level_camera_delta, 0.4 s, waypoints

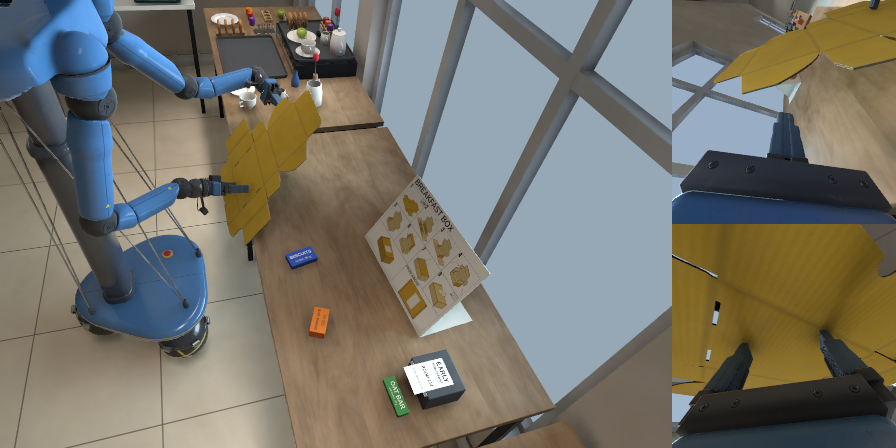R -260 1173 1251, 81 34 47, -58 51 64, 94. L -127 997 1554, 55 10 -83, -23 97 -3, 0. Base. Camera 1971, 7 73 68, 100 -9 0

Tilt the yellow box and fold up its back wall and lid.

R507507501498500499500 L519500442501521501500
